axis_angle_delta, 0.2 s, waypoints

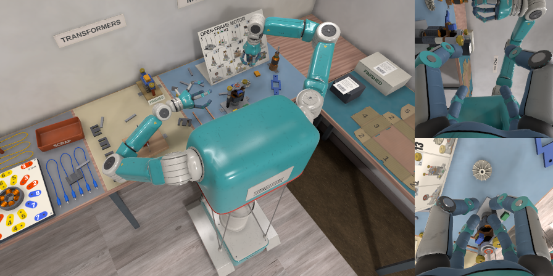R 471 -293 171, 0 1 -100, -97 24 0, 21, tips 0 -18 121, 18 0 121, 0 17 120, -17 0 121. L 371 4 204, 8 -100 -1, 70 5 71, 76, tips 0 44 123, 45 0 123, 0 -45 123, -45 0 123. Base. Camera -368 390 1128, 47 -26 -84, -46 -89 1

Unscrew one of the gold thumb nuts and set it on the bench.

right position: -6.9 6.0 1.7; rotation: 0.00 0.01 1.00 6.5; gripper: 3.1; thumb: 0.0 -0.5 0.2; index: 0.4 0.0 0.3; middle: 0.0 0.6 0.3; ring: -0.5 0.0 0.3
left position: 0.0 0.1 0.0; rotation: 0.76 -0.27 0.58 0.7; gripper: 7.6; thumb: 0.0 0.1 0.0; index: 0.0 0.0 0.0; middle: 0.0 0.0 0.0; ring: 0.0 0.0 0.0
base: 0.0 0.0 0.0
